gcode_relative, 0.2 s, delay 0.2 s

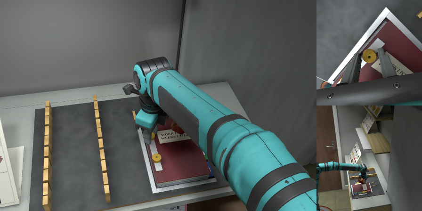R 624 -343 864, 0 0 -100, 19 -98 0, 34. Base. Camera 294 136 1572, 38 -59 -71, -81 -58 5

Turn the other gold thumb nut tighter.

G91 G1 X-1.8 Y1.6 Z8.9 A0.1 B0.0 C20.0 S33.7
